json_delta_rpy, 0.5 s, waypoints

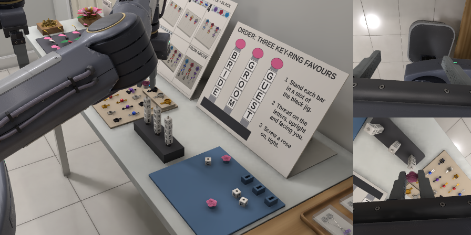R 523 142 149, 0 1 -100, -82 57 0, 21. L 261 217 230, 0 0 -100, 0 -100 0, 110. Base. Camera 230 -654 615, 35 75 -56, 91 -42 0

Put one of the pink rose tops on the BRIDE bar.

{"right": {"position": {"x": -0.6, "y": -1.5, "z": -9.1}, "grip": 0.00}, "left": {"position": {"x": 0.0, "y": 0.0, "z": -0.1}, "rotation": {"roll": 0.1, "pitch": 0.0, "yaw": 0.0}}}
